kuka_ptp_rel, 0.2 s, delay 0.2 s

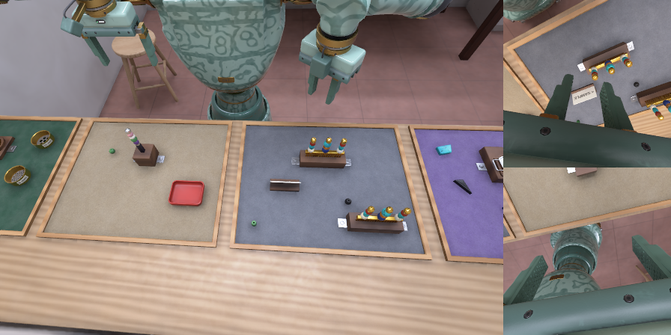R joints 128 46 -85 122 -104 125 -144, 373 -175 259, 0 0 -100, 0 -100 0, 110. L joints 116 57 -81 111 158 -137 -109, 444 276 227, -1 0 -100, 61 79 0, 36. Torso joints 263. Base. Camera 881 167 657, -49 -7 -87, -6 100 -5

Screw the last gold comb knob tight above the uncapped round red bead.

END
